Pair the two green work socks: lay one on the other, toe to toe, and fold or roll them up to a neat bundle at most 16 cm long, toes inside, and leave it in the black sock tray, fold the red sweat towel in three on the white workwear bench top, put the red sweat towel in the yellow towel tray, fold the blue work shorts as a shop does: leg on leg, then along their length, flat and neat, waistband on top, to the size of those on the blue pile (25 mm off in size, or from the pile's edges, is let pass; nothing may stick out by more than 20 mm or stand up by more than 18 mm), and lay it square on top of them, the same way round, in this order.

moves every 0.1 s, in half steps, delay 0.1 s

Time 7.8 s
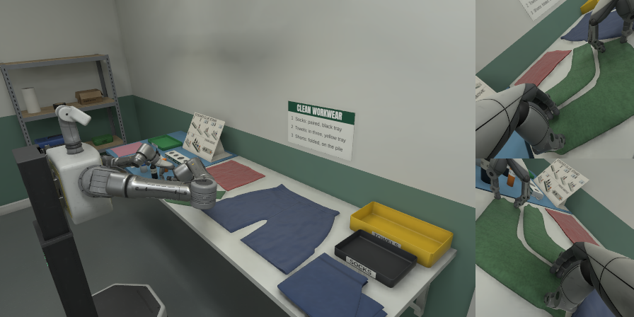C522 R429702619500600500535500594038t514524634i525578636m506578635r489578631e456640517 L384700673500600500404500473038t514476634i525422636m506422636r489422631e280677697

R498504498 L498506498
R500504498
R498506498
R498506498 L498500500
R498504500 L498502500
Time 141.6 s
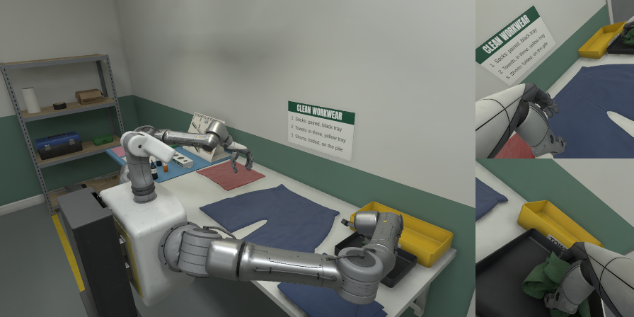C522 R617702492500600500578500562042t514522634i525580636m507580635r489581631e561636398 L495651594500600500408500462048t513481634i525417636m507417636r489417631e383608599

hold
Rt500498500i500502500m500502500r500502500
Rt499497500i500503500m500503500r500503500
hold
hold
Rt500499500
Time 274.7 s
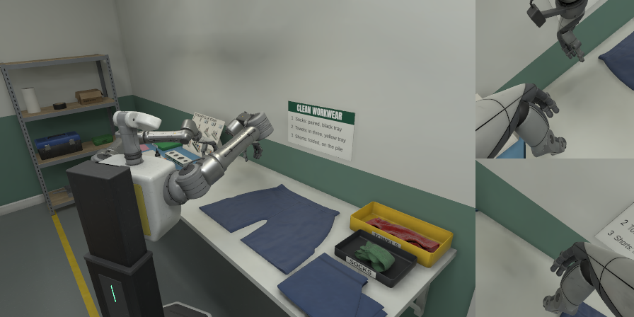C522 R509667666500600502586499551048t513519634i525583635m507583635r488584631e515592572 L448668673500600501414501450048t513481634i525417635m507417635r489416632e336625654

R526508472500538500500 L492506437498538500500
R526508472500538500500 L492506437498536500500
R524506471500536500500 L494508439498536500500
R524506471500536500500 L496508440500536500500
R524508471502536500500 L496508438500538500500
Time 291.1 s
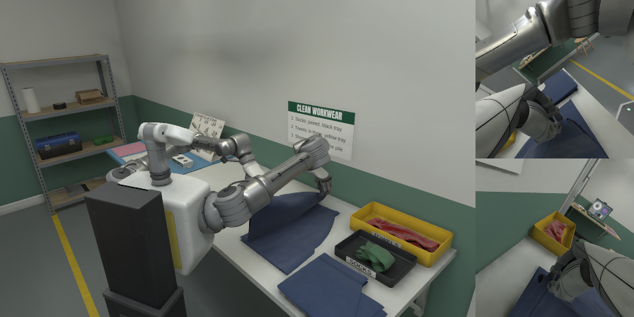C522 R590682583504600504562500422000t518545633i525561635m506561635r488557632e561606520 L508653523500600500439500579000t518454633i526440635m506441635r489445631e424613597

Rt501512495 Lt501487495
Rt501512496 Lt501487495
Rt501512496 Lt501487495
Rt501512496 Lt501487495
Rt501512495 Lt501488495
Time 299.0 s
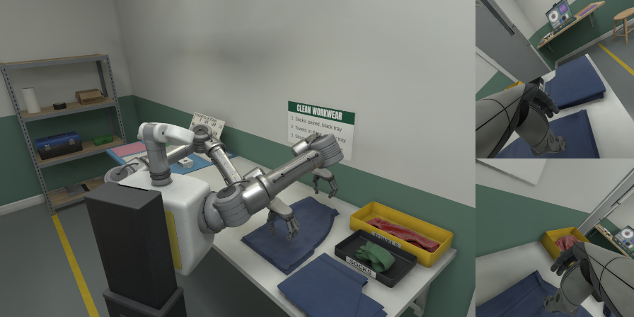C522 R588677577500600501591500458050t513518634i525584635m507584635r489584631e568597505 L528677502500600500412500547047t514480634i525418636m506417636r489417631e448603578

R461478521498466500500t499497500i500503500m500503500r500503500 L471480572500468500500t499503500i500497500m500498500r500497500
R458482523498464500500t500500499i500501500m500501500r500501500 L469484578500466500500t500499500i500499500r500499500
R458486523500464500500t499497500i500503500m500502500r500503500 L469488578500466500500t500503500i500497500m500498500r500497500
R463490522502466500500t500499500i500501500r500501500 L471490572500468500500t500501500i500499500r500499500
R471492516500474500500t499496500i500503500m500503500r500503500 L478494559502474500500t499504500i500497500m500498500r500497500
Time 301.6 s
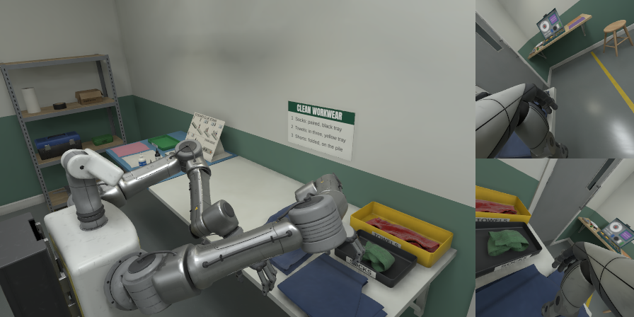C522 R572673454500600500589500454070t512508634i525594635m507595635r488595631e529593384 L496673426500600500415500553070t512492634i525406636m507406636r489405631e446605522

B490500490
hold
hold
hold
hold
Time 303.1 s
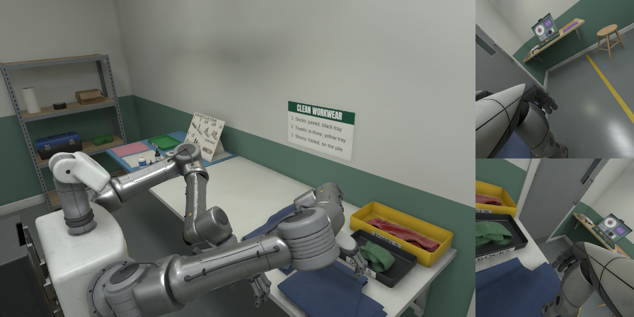C522 R571673448500600500589500454070t512508634i525594635m507595635r488595631e526593381 L494673424500600499415500553070t512492634i525406636m507406636r489405631e444605522

R498498538500484500500 L499498580500482500500
R497498540500482500500t500499500 L498498588500480500500i500499500m500499500
R497496542500482498500 L502498592502478500500
R497496544502482498500 L504500590502478500500e455496549
R497496544502482500500 L506498591502478500500e453496549
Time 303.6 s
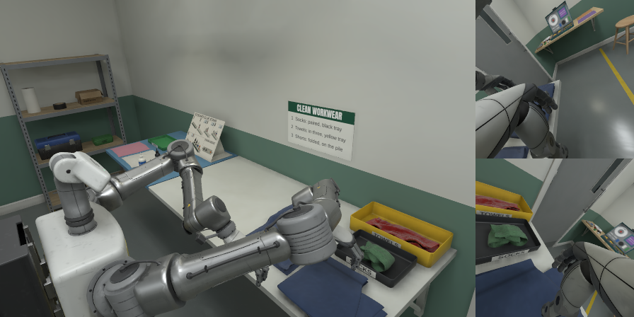C522 R571673458500600499594500467071t511507634i525594635m507595635r488595631e526594386 L495673445500600500407500538071t512493634i525406636m507405636r489405631e433605536

R497498544500480500500 L506498591500478500500r500499500e453494543
R495498544500480500500 L506498591500478500500e453498541
R495498544502482498500 L508498589500478500500
R493498544502482498500 L510498587502478500500
R495496544500480500500 L512498587502478500500
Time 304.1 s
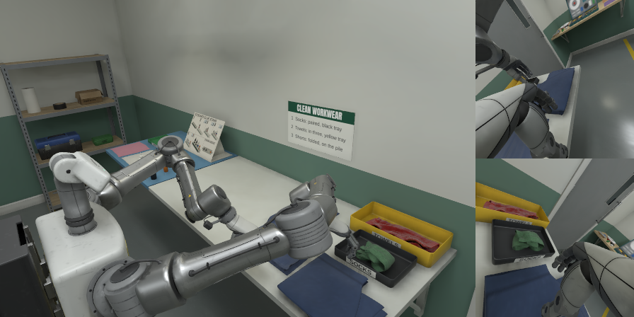C522 R571673469500600500599500483071t511507634i525594635m507595635r488595631e526596392 L497673468500600499402500519071t511493634i525406636m507405636r489404631e421605547

R493496544500480500500 L514498585502478500500
R493498544502480500500i500501500m500501500r500501500 L514498587500478500500t500501500
R493498544502480498500 L514498585500478500500
R491498544500480500500 L517498583500478500500e473498516
R491498544500480500500 L519498581502480500500e479494511
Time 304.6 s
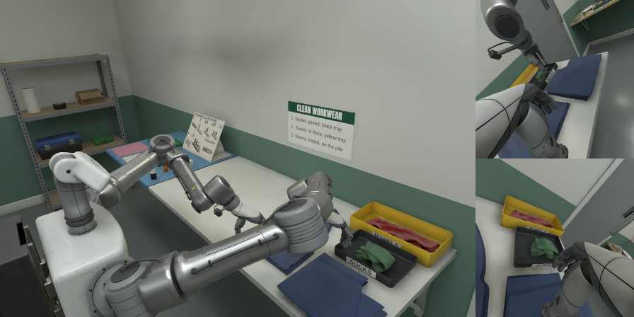C522 R570673481500600500600500501072t511507634i525595635m507595635r488596631e526598398 L502673491500600499400500500072t511493634i525406636m507405636r489404631e412605553

R491498544502480500500 L521498582502480498500
R491498542502480498500 L523500582502478498500
R489500543502480498500 L525500584500476500500
R489504545500478500500 L526502586500476500500
R489506547500476500500 L530506588502476498500e504510500
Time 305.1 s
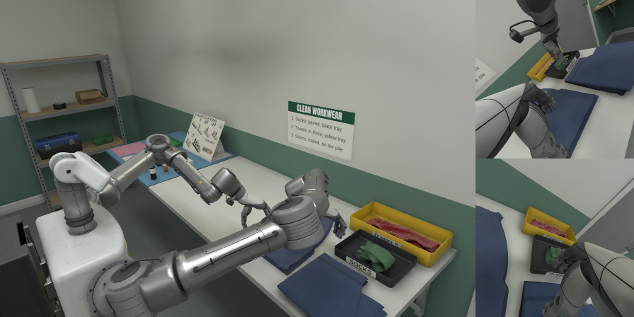C522 R568673492500600500598500519072t511507634i525595635m507595635r488596631e525601404 L508673512500600499402499480072t511493634i525406636m507405636r489404631e408606555

R485510551502474498500 L532512590502474498500e508512499
R485514551502474498500 L534514592502474498500e512516497
R485520549502474500500 L536520591502474498500
R485522549502474500500 L538522589502474498500
R485526547502476498500 L537526585502476498500
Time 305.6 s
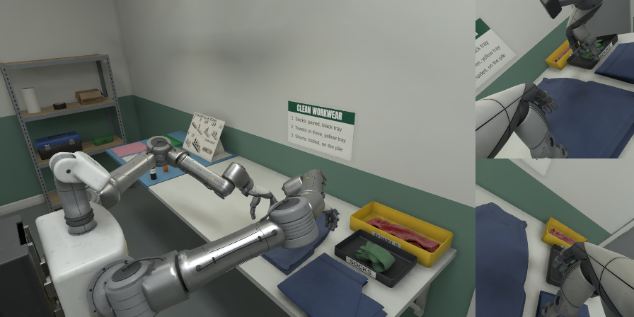C522 R564677506500600500591500541072t511507634i525595635m507595635r488596631e524607412 L517678536500600500409500459072t511493634i525405636m507405636r489404631e410610554

R485530545502478498500 L537530579502478498500
R485532541502480498500 L533532572502480498500e537532482
R486534537502482498500 L530536562502482498500e537530480
R490538531502486498500 L527538548502486498500
R492542526502490498500 L524542536502490498500
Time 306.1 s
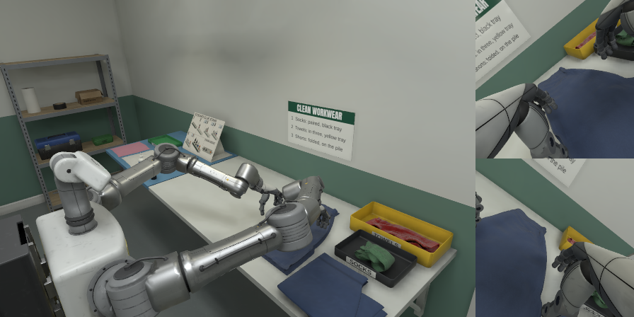C522 R562686517501600501582499557072t511507634i525595635m507595635r488596631e522615419 L526686555500600500418500443072t511493634i525405636m507405636r489404631e418617551

R493552520 L518552525502494496500
R495556514502496498500 L513558517502496496500
R495548508 L507550509
R498530504 L504532502
R498512500
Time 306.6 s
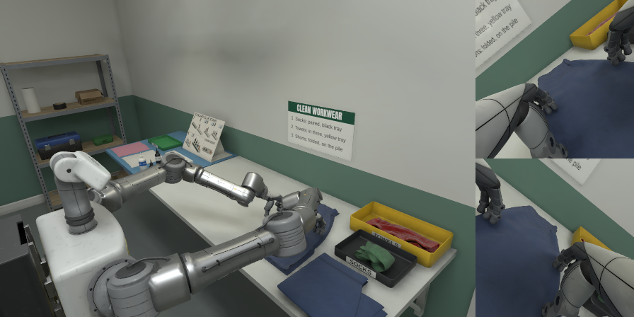C522 R561699522502600502579498561072t511507634i525595635m507595635r488596631e520623423 L531699561502600501421502439072t511493634i525405636m507405636r489404631e421627548

R498502498 L498502498
hold
hold
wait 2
L498496496
hold
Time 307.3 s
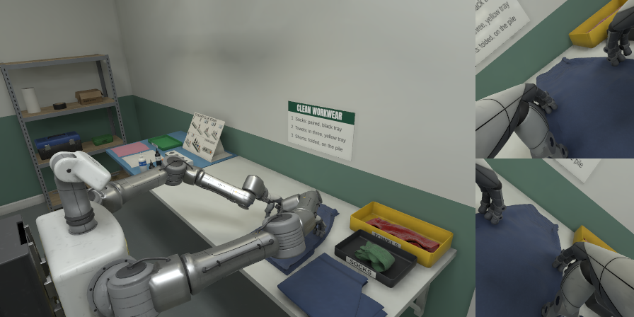C522 R561700522502600502579497561072t511507634i525595635m507595635r488596631e520624423 L531700561502600501421502439072t511493634i525405636m507405636r489404631e422627548

L498496496
hold
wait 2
R496502498 L498504498
R496510498 L498512498
R498514498 L498516498
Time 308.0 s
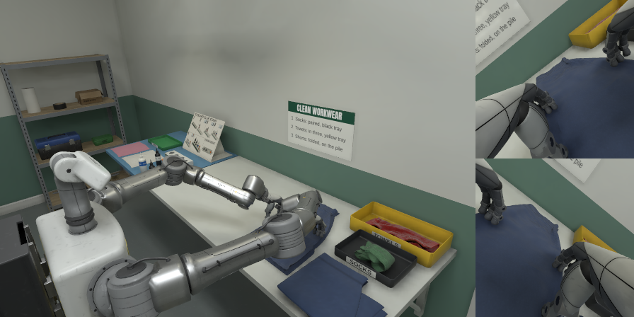C522 R561701522502600502579497561072t511507634i525595635m507595635r488596631e520624424 L531701561502600501421502439072t511493634i525405636m507405636r489404631e422628548

R498510498 L498514500
R498508498 L498508498
R496506498
R496506498 L498500498
R496508498 L498502500
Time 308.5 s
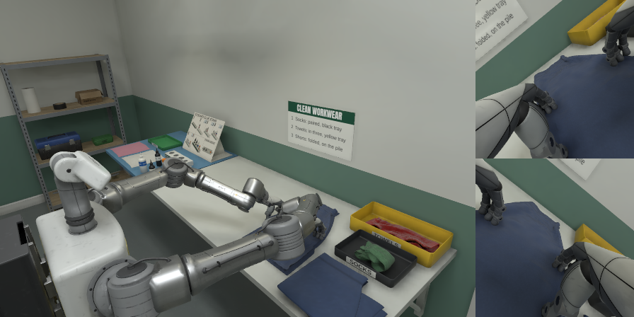C522 R561704522502600502579497561072t511507634i525595635m507595635r488596631e520626424 L531704561502600501421502439072t511493634i525405636m507405636r489404631e422630548

R498508498
R498508498t500499500 L498502500
L498504500
L498506498
Lm500499500
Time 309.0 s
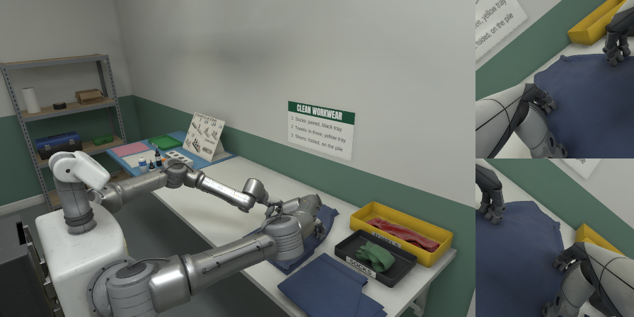C522 R561704522502600502579498561072t511507634i525595635m507595635r488596631e520626424 L531704561502600501421503439072t511493634i525405636m507405636r489404631e422630548

Rm499500500 L498506500
Li500499500
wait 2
Rm500499500 Lm500499499
Rt500498500 Li500499499
Lm500499500
hold
Rt500501500i500499500r500497500 Lt500499500i500502501m500500501r500502500
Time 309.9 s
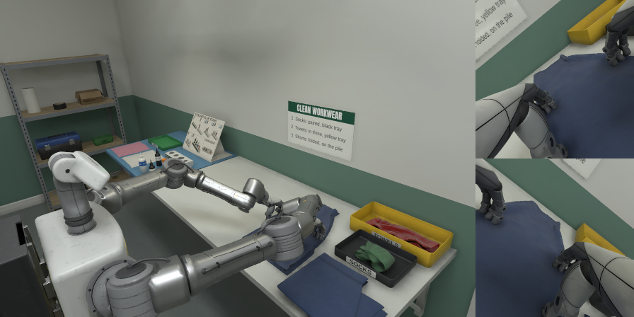C522 R561704522502600502579498561072t511507634i525595635m506595635r488596631e520627425 L531704561502600501421502439073t511493634i525404635m506405635r489404631e422631548

Rt500508500i500496500m500498500r500494500 Lt500493500i500506501m500502500r500506500
Rt501515500i499492500m500496500 Lt501486500i499509501m500504500r500506500
R498506498t501519499i499490500m500494500 Lt501481499i499510500m500505500
Rt501518499i500490500m500493500r500497500 Lt501482499i499510499m500506500r500504500
Rt500512499i500492500m500493500r500494500 L500508500t500488499i500509499m500507500r500506500
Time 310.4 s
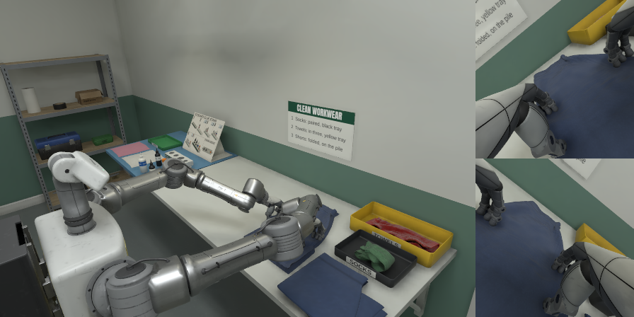C522 R561704522502600502579498561051t514521634i524587636m506590635r488589631e520627425 L531704561502600501421502439051t514479634i524414636m506410635r489411631e422631548

Rt499506499i500495499r500495500 Lt499495499i500505499m500505500r500505500
Rt499497500i500500499m500499500r500499500 Lt499503500i500499500m500501500r500501500
Rt498490501i500505500m500503500r500504500 Lt498510500i500494500m500498500r500496500
Rt498488501i500506501r500505500 Lt498511501i501493501m500497501r500495500
Rt498487501i500505501m500504501 Lt498512501i501493501
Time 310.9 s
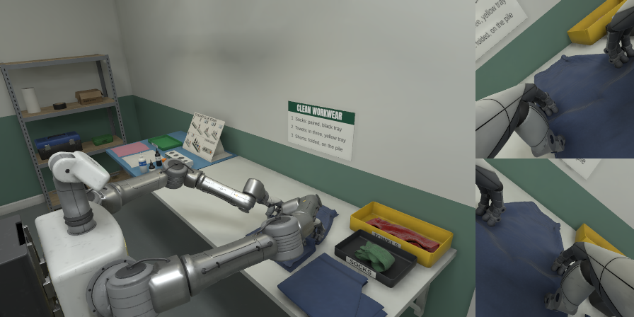C522 R561704522502600502579497561052t514520634i524587635m506588635r488588631e520626425 L531704561502600501421503439052t513481633i524414635m506412635r489412631e423631547

Rt498489500i501504500 Lt498510501i501495500m500498500
Rt498490500 Lt499509501i500496500
Rm501501500 Lt499507500
R498508498t500501500i499500500m500500499r500497500 Lt500500499i500499500r500502500
Rt501510500i499496500m500498499r500495500 Lt501491499i500505500m500502500r500505500
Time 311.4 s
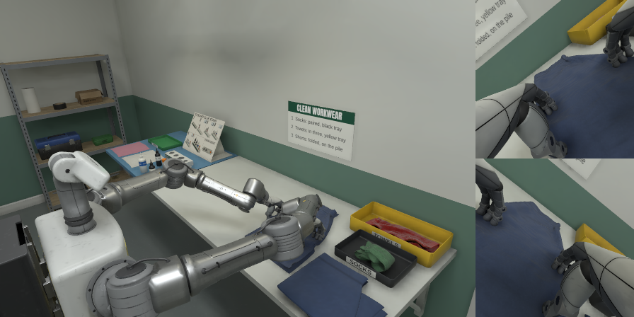C522 R561704522502600502579497561064t512510634i525590635m507590635r488589631e520626425 L531704561502600501421502439063t512489634i525409636m507410635r489411631e423631547

Rt501517499i499492500m500496500r500495500 Lt501483499i500508500m500504500
Rt501521498i500490499m500495500 Lt501480498i499510499m500506499
Rt501518498i500491499m500494500r500497500 Lt501483498i499510499m500506499r500503500
Rt500511498i500492499m500494499r500495500 Lt500489499i499508499m500506500r500505500
Rt499505500m500494500r500494500 Lt499496499m500505500r500506500
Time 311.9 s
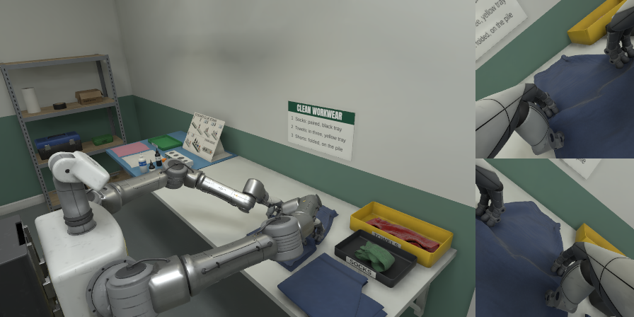C522 R561704522502600502579497561035t515531632i524580635m506583635r489583631e520627425 L531705561502600501421503439035t516469632i524420635m506417634r489417631e423631547

Rt499500500r500494500 L496506498502500500500t499500501i500504500m500504501r500506500
Rt499499500i500498500 L496508498t499502501m500502500
Rt498495501i500501500m500500501r500501500 Lt498505501i501500500r499500500
Rt498492502i500501501m500500501r500502500 Lt498508501m500501500r500498500
Rt498492502 L496510498t498509502
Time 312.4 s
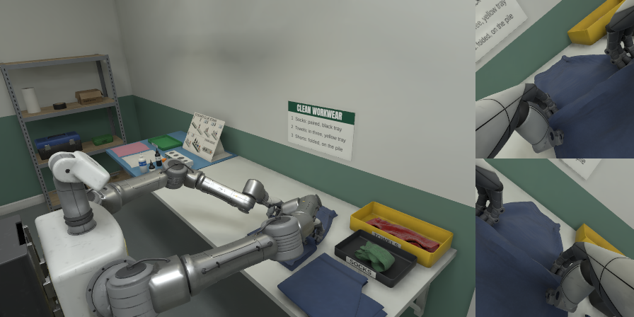C522 R561704522502600502579497561033t515530633i524578635m506580635r489579631e520626425 L531705561503600502421503439033t515470633i525422635m506420635r488422631e422631548

R498508496500500498500t499495502i500499501m500498500r500499500 L496510498500500500500t499506502i500501501m500502501r500501500
Rt500502500i500498500r500495500 Lt499501501m500500501r500504500
R498508496t500510498i500495499m500496499 L498510498t500493499i499505500m500503500
Rt501515496i500491498m500494498r500496500 L498510498t501486497i499509498m500506498r500504500
Rt501514497m500495499r500498500 Lt501486497i499509498
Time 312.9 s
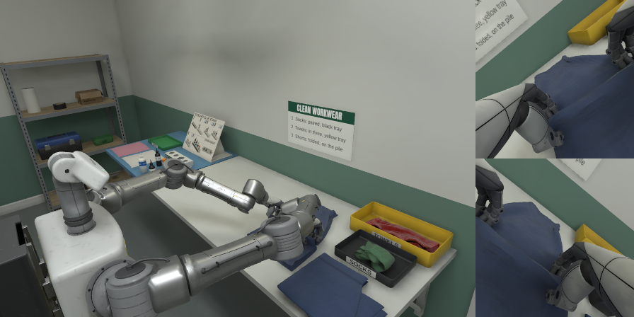C522 R561704522503600502579496561024t516535632i525574635m506576634r489574631e520626424 L531705561503600502421504439026t516466633i524425635m506423635r489425631e422631548

Rt500509498i499494499m500496500r500498500 L496508498500500498500t500489497i500508498m500505499r500503500
Rt499506499i499495499m500497500r500497500 Lt500493498i500506499m500503500r500503500
Rt499506499i499495499m500497500r500497500 Lt499495499i500506499m500503500
R498506498500500498500t500506499i500494499m500496500r500497500 L498508500t499495499i500506499m500503500r500502500
R498508498t500506498r500497500 Lt499495499m500504500r500502500
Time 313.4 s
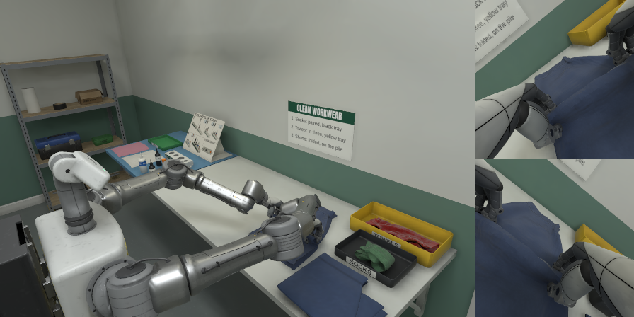C522 R561704522504600503579495561014t517541632i524569634m506572634r489571631e520626424 L531705561504600502421505439014t517458631i524430634m506427634r489429631e422632548

Rt500507498i500494499m500496499r500497500 L496508500502500500500t500494499i499506499r500503500
R500508498500500500500t500508498m500496499r500497500 L496510500t500493498i499506499m500504499
Rt500508498 Lt500493498i499506499m500504499r500503500
Rt500508498i499494499 Lt500492497m500505499
R498510496500500500500t500508497m500496499r500498500 Lt500492497i500507498
Rt500508497 L496510500t500492497r500502500
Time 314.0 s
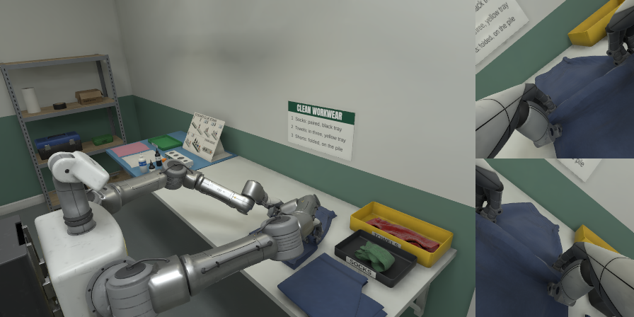C522 R561704522504600503579495561011t517542632i524568634m506570634r489568632e520626424 L531705561505600504421506440011t517457631i524432635m507430634r489432632e422632548

Rt500509497i500494498 Lt500492498
R500508498t500508497 Lt500492497
Rt500508497 L496508500t500492497
Rt500508498 Lt500492497m500504499
Rt500507498 Lt500492497
Rt500507498 Lt500492497
Rt500508498i499494499m500496500r500498499 Lt500492497
Rt500508498 Lt500492498
Rt500508497 Lt500492498
Rt500509497i500493498m500496499r500498500 Lt500492497
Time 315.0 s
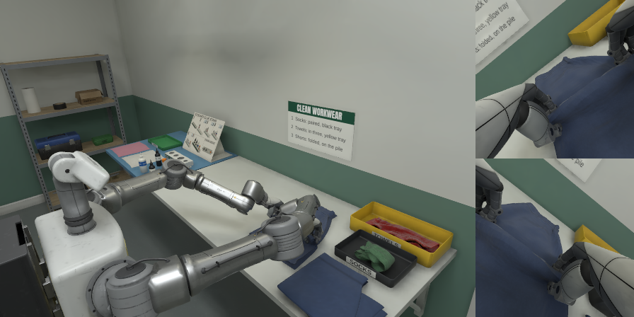C522 R561704522504600504579494561008t518543632i525566634m507568635r489565632e520626424 L531705561505600504421506440009t518457632i525432634m507431634r489433632e422632548

Rt500509497r500497500 Lt500492497i499507498r500502499
Rt500509497m500496499 Lt500492497
Rt500509497 Lt500492497
Rt500509497 Lt500492497r500502500
R498506496t500509497 L496506500t500492497
R498502496t500509497m500496499 L496502500t500492497
R500494496t500509497i499493498 L498494500t500492497
R500482496t500509497 L498482500t500492497
R498470498t500510497 L496470498t500492497
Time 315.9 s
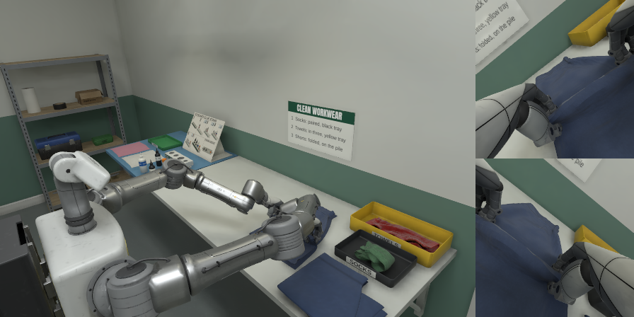C522 R561703522504600503579495561006t518543632i525565634m507566635r489564632e520625424 L531703561504600503421505439008t518457632i524434634m507432634r489434632e421631548

R496460498t500510497m499496499 L496460498t500492498
R496454498t500510497r500498500 L498454498t500492498
R498454496500500502500t500510496i499493498 L498454498498498502500t500492498m500502500
R498458498t500511496m500496498 L498456498t500492497i499507499m500503500r500502500
R498458498t500511496r500498499 L498456498t500492497
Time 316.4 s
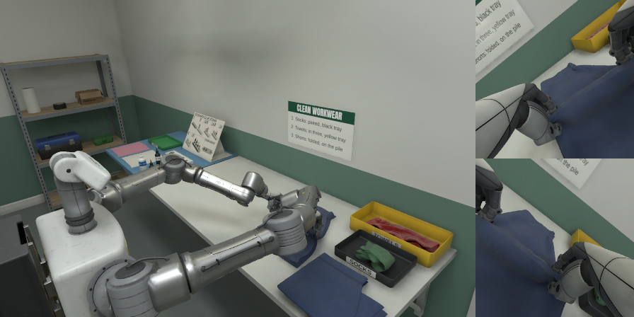C522 R561693522503600503579495561005t518544632i524565634m506566635r489563632e521619422 L531693561503600502421504439007t518456632i524434634m507433634r489434632e420625549

R498456498498500500500t500511496 L498456498t500491497i499508498r500503499e504476496
R498456498t500511496m500496499 L498456498t500490497m500504499e506472494
R498456498t500511496 L498456498t500490497i499508498
R498456498t500511496 L496458498500500502500t500490496r500502500
R498458498500500502500t500511496 L498456500t500489496i499509497r500503500
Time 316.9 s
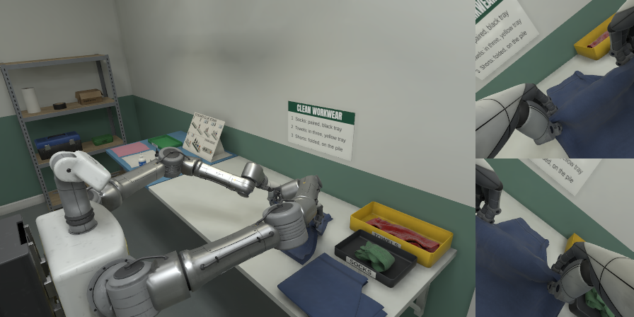C522 R561682522503600502579496561005t518544633i524565634m506565635r489562631e521613421 L531683561503600502421504439006t518456633i524435635m507434635r489436632e420617549

R498456498t501511496 L498456498t501489496m499504499
R498458498t501511496 L498458498t501489496
R498462498t501511496 L496462498t501489496
R498472498t501511496i499492498 L498472500t501488496
R498480498t501511496 L498480500t501488496
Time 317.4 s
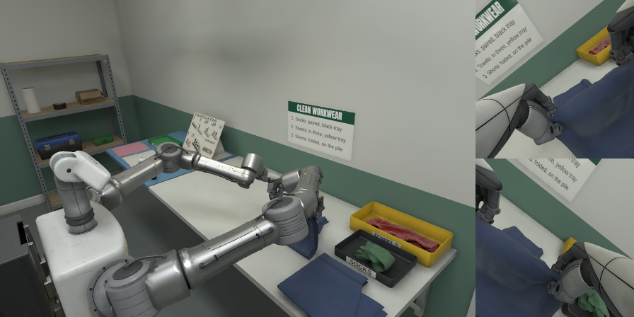C522 R561673522502600502579497561005t518544633i524564635m506565635r489562631e521609420 L531673561503600502421503439005t518456633i524435635m506435635r489437632e419613549

R498488498t501511496 L498488498t501488496
Rt501512496m500495499r500498500 Lt501488495r500502499
R496496498t501512496 Lt501488495
Rt501512495m500495498 Lt501488495i499509497
Rt501513495i499492497 Lt501488495
Rt501513495 Lt501488495
Rt501513495 Lt501488495
R498498496t501513495 Lt501488496
Rt501513495 Lt501488496
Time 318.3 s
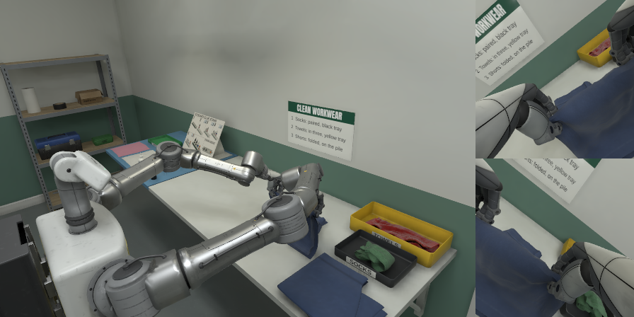C522 R561672522502600502579497561005t517543633i524564635m506565635r489562632e521608420 L531672561503600502421503439005t518456633i524435635m506435635r489437632e419612549

Rt501513495 Lt501488496
Rt501513495 Lt501488495
Rt501513495 Lt501488495
Rt501513495 Lt501488495
Rt501513495 Lt501488495
Rt501513495 L498496498t501488495
R498492498t501513495 L498492498t501488495
R498486498t501513495 L498484498t501488496
R498476498t501513495 L496474500t501488496
R496468496t501513495 L496466498t501488496
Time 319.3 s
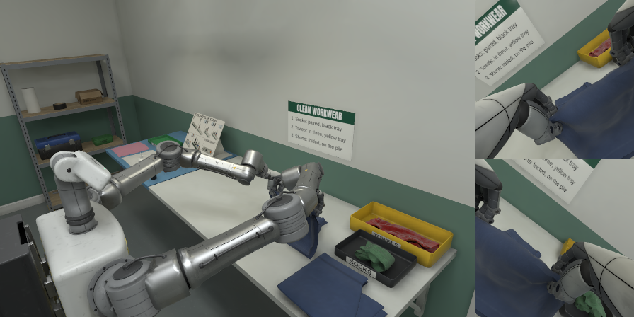C522 R561670522502600502579497561005t517543633i524564635m506565635r489562632e521607420 L531670561502600502421503439005t518456633i524435635m506435635r489437632e419611549

R496460496t501513495 L496460498t501488495
R496454498t501513495 L496456498t501488495e509478491
R498452498t501513495 L496452498t501488495e507476490
R498454496t501513495 L496452498t501488495e507478490
R496454496t501513495 L496452496t501488495
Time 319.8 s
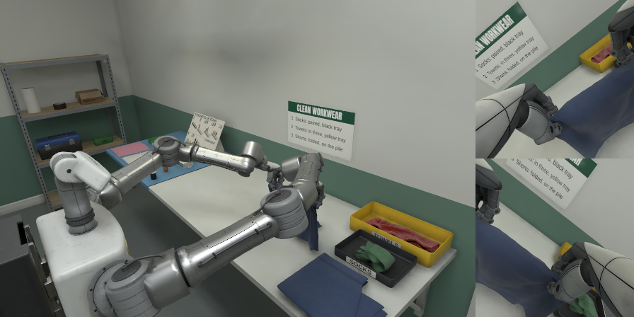C522 R561659521502600502579497561005t517543633i524564635m506565635r489562632e520603419 L531659561503600502421503439005t518456633i524435635m506435635r489437632e418604548

R496454496t501513495 L496454496t501488495
R494454496500500498500t501513495 L494454496t501488496
R492454493t501513495 L492454495t501488496
R490454493t501513495 L490454493t501488496
R489454491t501513495 L490452493t501488495
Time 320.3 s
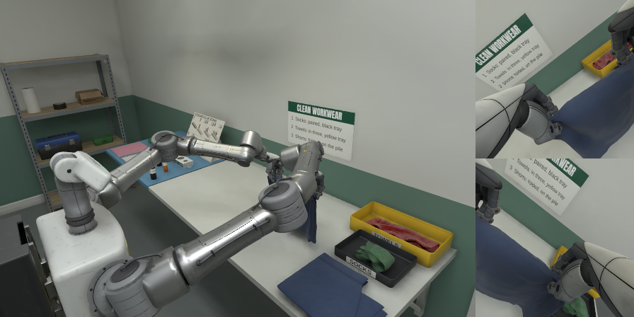C522 R560648521503600502579496561005t517543633i524564635m506565635r489562632e519597418 L530648560503600502421503439005t518456633i524435635m506435635r489437632e417599548

R489454491t501513495 L489454491t501488495m500504498
R489454489t501513495 L489456489500500498500t501488495e498478494
R489454489500500498500t501513495 L487454489t501488495
R487456489t501513495 L487454489t501488496
R487458489t501513495 L487458491t501488496
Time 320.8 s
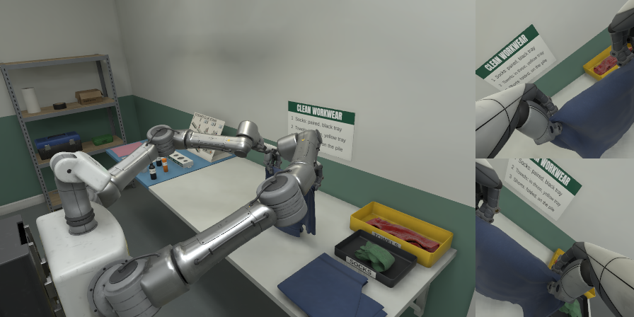C522 R557637519504600502579495561005t517543633i524564635m506565635r489562632e518591415 L527637558504600502421504439005t518456633i524435635m506435635r489438632e415593547

R489466489t501513495 L489466491t501488496
R493474491t501513495 L492476493t501488495
R494484496t501513495 L494484496t501488495
R496492498t501513495 Lt501488495r500502500
R496496498t501513495 L496496498t501488496
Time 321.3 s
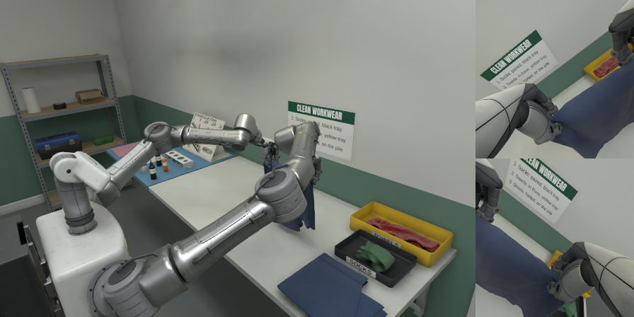C522 R556632517504600502579495561005t517543633i524564635m506565635r489562632e517588414 L526632557503600502421504439005t518456633i524435635m506435635r489438632e414590547

Rt501513495 Lt501488496
Rt501513495 Lt501488496
Rt501513495 Lt501488495
Rt501513495 Lt501488495
Rt501513495 Lt501488495
